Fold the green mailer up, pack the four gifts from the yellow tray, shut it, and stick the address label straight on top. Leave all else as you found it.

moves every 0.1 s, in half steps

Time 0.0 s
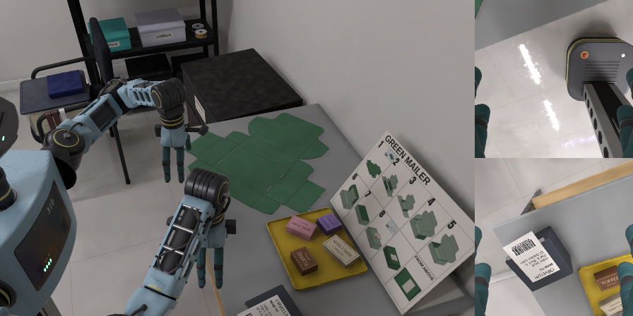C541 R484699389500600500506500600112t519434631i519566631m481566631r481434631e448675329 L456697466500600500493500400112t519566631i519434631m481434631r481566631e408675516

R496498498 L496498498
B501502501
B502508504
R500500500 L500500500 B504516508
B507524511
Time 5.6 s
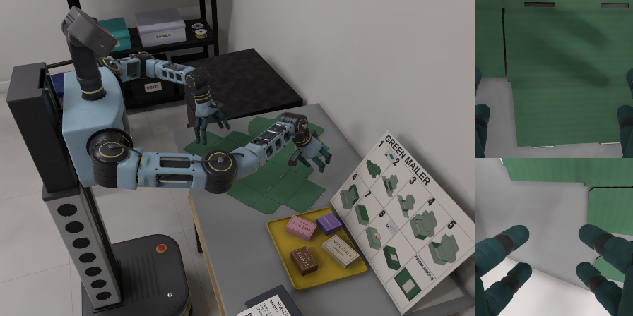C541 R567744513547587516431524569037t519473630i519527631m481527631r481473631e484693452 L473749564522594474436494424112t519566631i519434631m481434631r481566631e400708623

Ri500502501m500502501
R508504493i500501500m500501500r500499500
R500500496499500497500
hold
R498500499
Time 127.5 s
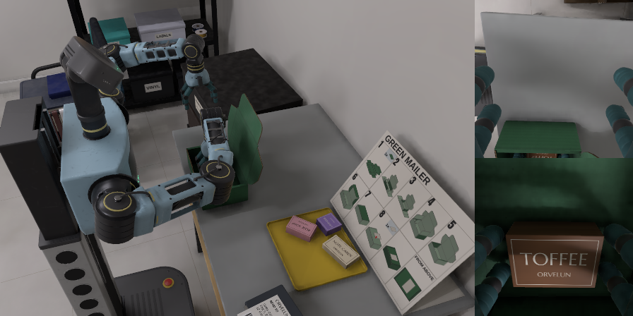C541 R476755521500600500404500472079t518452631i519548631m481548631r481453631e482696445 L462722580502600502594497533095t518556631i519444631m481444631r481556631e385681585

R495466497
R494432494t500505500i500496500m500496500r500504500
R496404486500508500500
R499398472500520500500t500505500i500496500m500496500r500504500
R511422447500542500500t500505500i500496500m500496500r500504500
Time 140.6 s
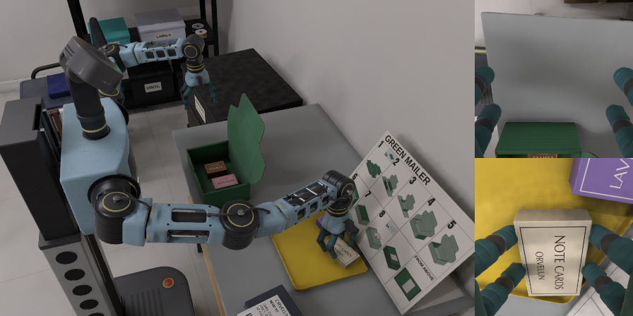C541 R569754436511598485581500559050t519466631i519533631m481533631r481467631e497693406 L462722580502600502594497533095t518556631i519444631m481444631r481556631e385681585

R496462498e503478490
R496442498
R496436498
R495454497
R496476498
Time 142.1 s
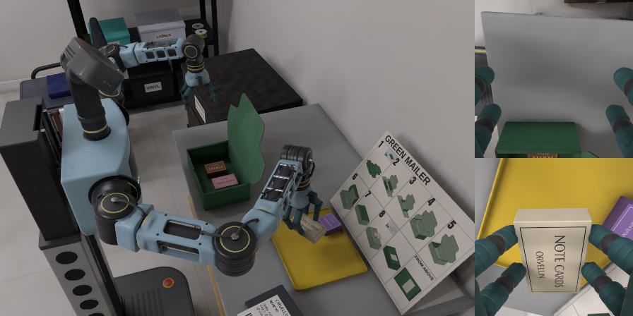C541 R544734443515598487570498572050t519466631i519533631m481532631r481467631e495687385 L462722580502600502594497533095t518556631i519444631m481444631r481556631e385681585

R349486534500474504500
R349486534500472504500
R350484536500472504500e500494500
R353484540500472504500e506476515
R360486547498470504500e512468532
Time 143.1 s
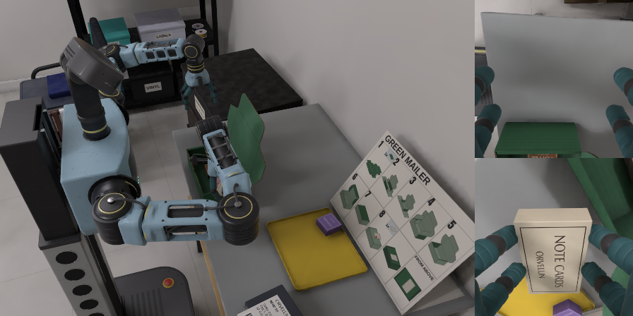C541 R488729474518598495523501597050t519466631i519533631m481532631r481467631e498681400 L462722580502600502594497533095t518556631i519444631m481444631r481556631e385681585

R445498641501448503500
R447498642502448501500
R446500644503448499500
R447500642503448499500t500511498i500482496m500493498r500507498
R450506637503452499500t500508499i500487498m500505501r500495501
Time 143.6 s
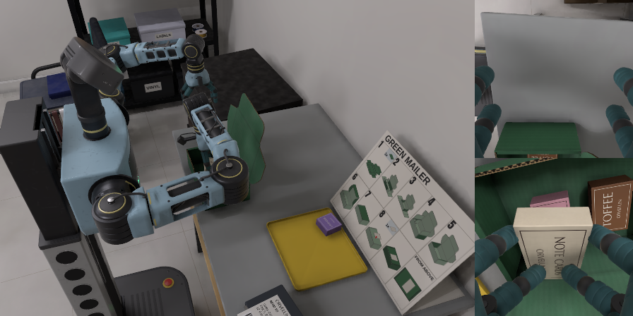C541 R477730506518598500485502599050t519466631i519533631m481514627r481485627e492680430 L462722580502600502594497533095t518556631i519444631m481444631r481556631e385681585

R464526611504460500500t500505500i500491499m500510503r500490503e452502588
R483550580504472500500t500504500i500494500m500512503r500488503e464514562
R501570544504484500500t500503500i500496500m500510502r500490502e479538530
R510580519t500502500i500497500m500508501r500492501e490550515
R508572507i500495499m500504500r500496500
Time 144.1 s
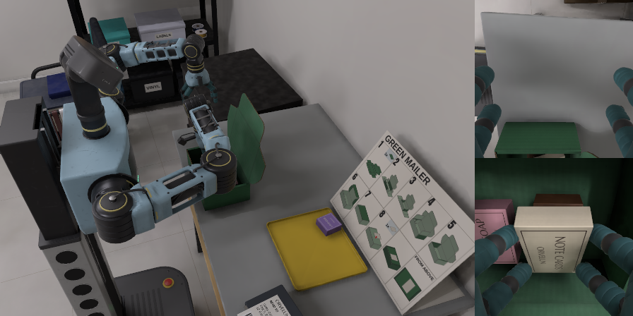C541 R475743520517599504469501595053t519466631i519534631m481528630r481471631e485685443 L462722580502600502594497533095t518556631i519444631m481444631r481556631e385681585

R504556500t500506499i500490498m500497499r500503499
R503530499t500510498i500484497m500490498r500510498
R501516498t500513497i500481496m500486497r500515497
Rt500513497i500480496m500486497r500515497
R503514499499500502500t500516497i500477495m500486497r500515497
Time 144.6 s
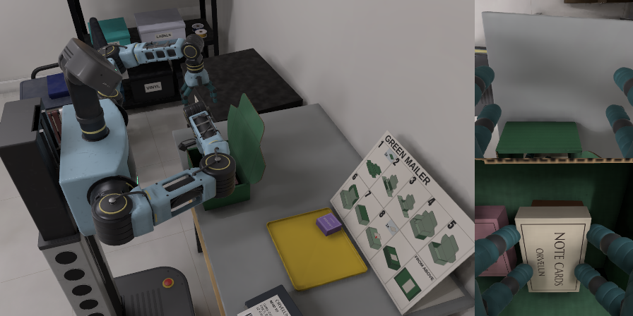C541 R475746520518598506469500595050t519466631i519533631m481526629r481473629e485688443 L461722580502600502594497533095t518556631i519444631m481444631r481556631e386682585

Rt500515497i500479495
Rt500511498i500484497m500490498r500510498
Rt500504500i500495500m500497500r500504500
Rt500499500i500501500m500501500r500499500
Rt500497500i500503500m500504500r500497500
Rt500495500i500505500m500506501r500494501
Rt500492500i500508500m500515502r500486502
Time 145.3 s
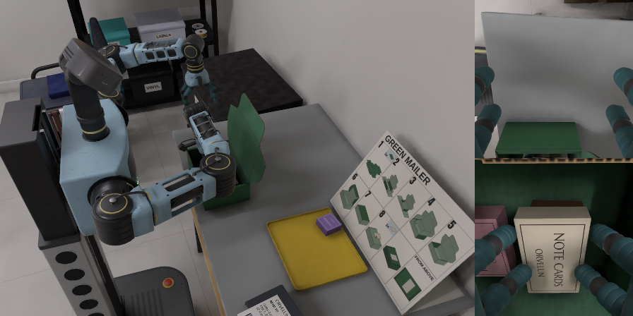C541 R475746520518598506469500595058t519462631i519537631m481526628r481473628e485688443 L462722580502600502594497533095t518556631i519444631m481444631r481556631e386682585

Rt500494500i500505500m500519503r500483503
Rt500499500m500522503r500480503
Rm500521502r500479502
Rm500504501r500488501
Ri500498500m500497500r500497500
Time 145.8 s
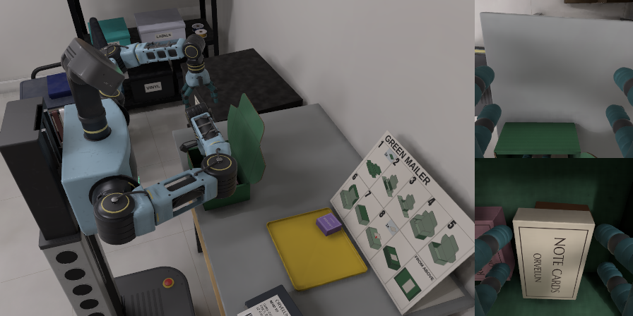C541 R476748521517598505469501595065t519459631i519540631m481547631r481451631e485689443 L462722580502600502594497533095t518556631i519444631m481444631r481556631e386682585

Rt500506500i500490499m500486500r500513500
R497492496t500500501i500500499m500496500r500504500
R495462497t500499500i500502500m500498500r500504500
R490430490i500504500m500501500r500498500
R493416467500498500500t500498500i500504501m500502500
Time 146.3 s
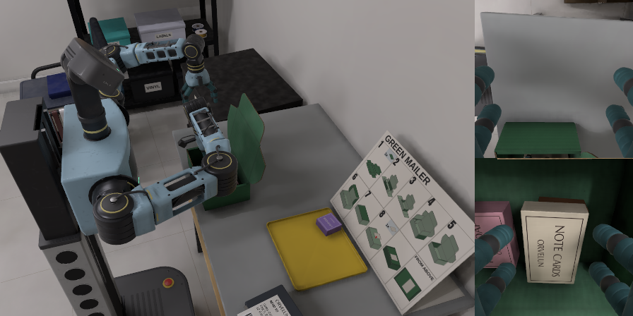C541 R475740520517598505469500595063t519460631i519539631m481540631r481457631e485687443 L462722580502600502594497533095t518556631i519444631m481444631r481556631e386682585

R504424438t500496500i500505500m500504500r500498500
R522452402500496500500t500495500i500506500m500506500r500497500
R537480374498494499500t500495500i500505500e554490386
R544496358497492501500t500497500
R546502354497492501500
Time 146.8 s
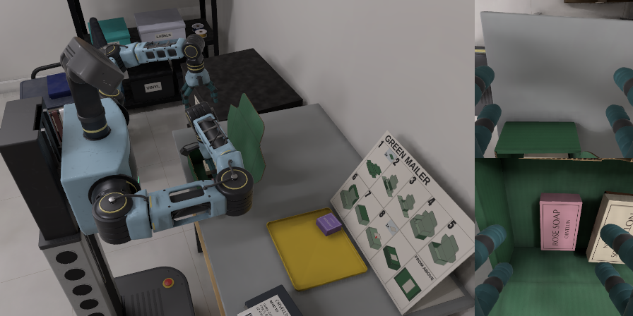C541 R480733500517598507465500594075t519454631i519545631m481545631r481454631e495683423 L462722580502600502594497533095t518556631i519444631m481444631r481556631e386681585

R544504353497492501500
R546504354497494501500
R554504365497494501500
R566504379497494501500
R586504406
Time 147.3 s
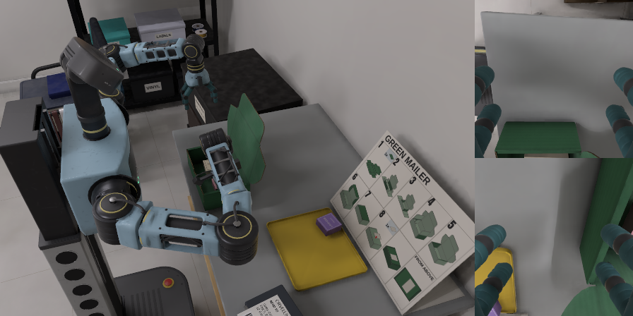C541 R493733467517598508459499591075t519454631i519546631m481545631r481454631e497685390 L462722580502600502594497533095t518556631i519444631m481444631r481556631e385681585

R605504430497496501500e480496428
R624504456e487494457
R639504476498496499500e496494486
R647504485
R650502489
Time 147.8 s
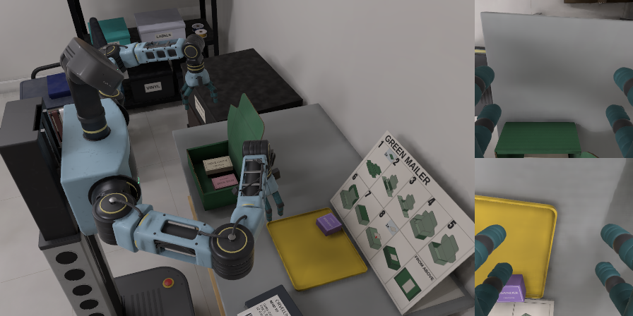C541 R522734460515599507457500590075t519454631i519546631m481545631r481454631e494684381 L462722580502600502594497533095t518556631i519444631m481444631r481556631e385681585

R651502491499498497500
R651502491
R651502491499498497500
R646506491500498496500
R626526491
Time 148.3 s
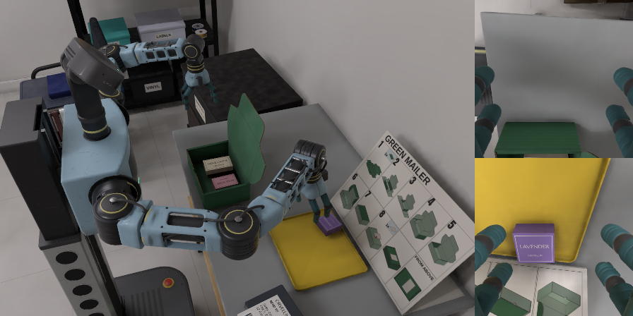C541 R555735458514599507455500589075t519454631i519546631m481545631r481454631e497685394 L462722580502600502594497533095t518556631i519444631m481444631r481556631e385681585

R598544492500498496500
R558540493
hold
R506506497
hold
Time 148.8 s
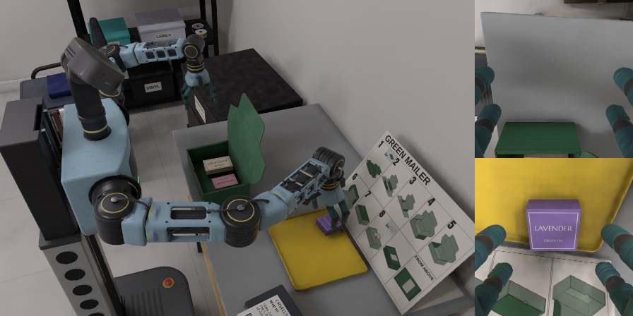C541 R565741457515599507455501589075t519454631i519546631m481545631r481454631e498687404 L462722580502600502594497533095t518556631i519444631m481444631r481556631e385681585

hold
hold
hold
R501530498501502498500t500502500i500497500m500496500r500503500e501506507
R502560496503504499500t500506500i500491500m500491500r500509500
R502572496t500510500i500490500m500490500r500510500
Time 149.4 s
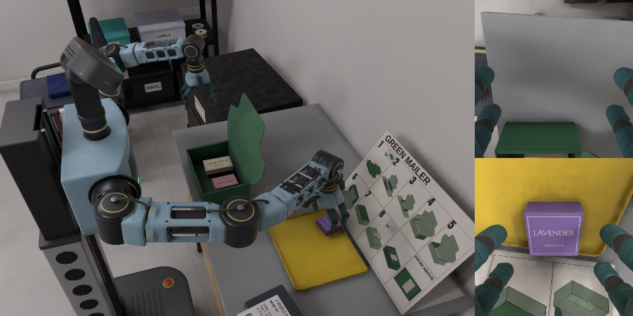C541 R566746457516598507456501590071t519456631i519543631m481543631r481457631e498688404 L462722580502600502594497533095t518556631i519444631m481444631r481556631e385681585

R499564497t500512500i500488500m500488500r500511500
R499540497500500500500t500502500i500497500m500496500r500503500
Rt500507499i500488498m500488498r500512498
Rt500503499i500496499m500496499r500504499
Rt500509499i500488498m500488498r500512498
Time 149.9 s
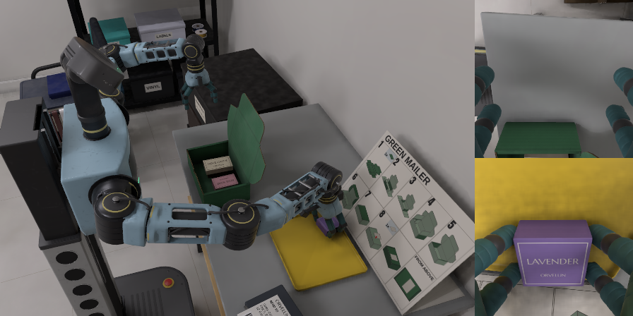C541 R566754458516598508456500590052t519465631i519534631m481533631r481465631e497692405 L462722580502600502594497533095t518556631i519444631m481444631r481556631e385681585

Rt500513498i500482496m500481496r500519496
Rt500514498i500479496m500479496r500521496
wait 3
R495460497
R488424498
R461412497
